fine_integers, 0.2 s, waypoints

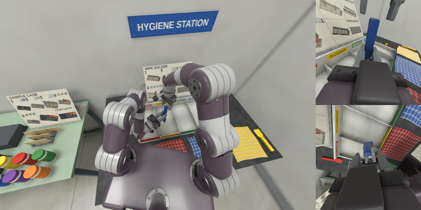R 427 16 289, 0 -1 -100, -64 -77 1, 50. L 413 31 193, 76 -66 0, -66 -76 1, 23. Base. Camera 15 13 870, 57 9 -82, 16 -99 0
42709,1618,28861,29507,-10580,-10,4955,41340,3061,19330,18105,-6615,17939,2295,0,0,0

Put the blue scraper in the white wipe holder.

42711,1754,26877,29528,-10647,-75,4655,41339,3043,19341,18099,-6624,17945,1309,1,1,-5
